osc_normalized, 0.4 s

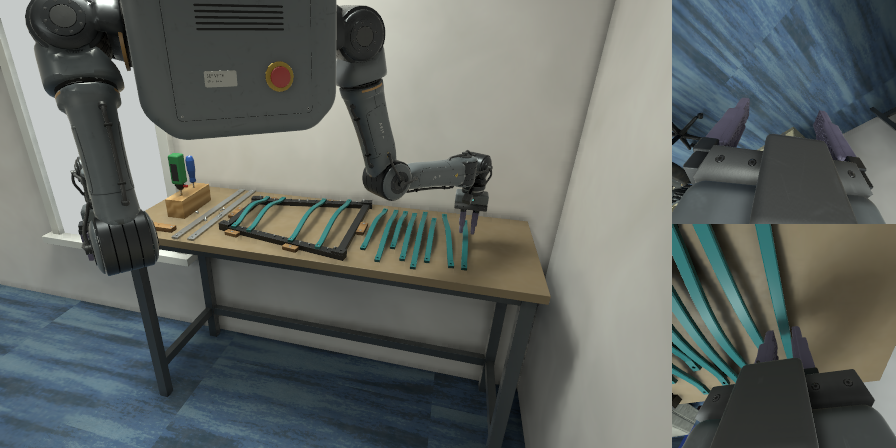R 149 -704 64, -1 0 -100, -62 -79 0, 24. L 259 294 133, 0 0 -100, 0 -100 0, 94. Base. Camera -804 135 641, 84 -34 -42, -38 -93 0

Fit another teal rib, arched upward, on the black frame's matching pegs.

[0.089, -0.070, -0.217, 0.000, 0.000, 0.000, 0.50, 0.000, 0.000, 0.000, 0.000, 0.000, 0.000, -1.00, 0.000, 0.000, 0.000]
